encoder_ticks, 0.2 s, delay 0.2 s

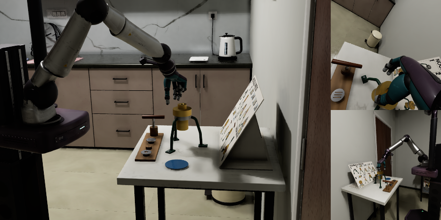R joints -11 37 48 97 -8 25 -34, 366 442 198, -1 0 -100, 8 100 0, 63, tips 15 2 125, 24 80 126, 6 78 126, -10 41 66, -22 39 59. Torso joints 749. Base. Camera 1043 -1085 630, -41 87 -28, 91 42 -3
1917,2472,2590,3156,1958,2335,1662,63,15,2,125,24,80,126,6,78,126,-10,41,66,-22,39,59,749,0,0,2048

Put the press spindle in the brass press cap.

1854,2546,2642,3189,1914,2322,1573,53,15,6,125,24,70,125,6,70,125,-10,41,66,-21,39,58,749,0,0,2048
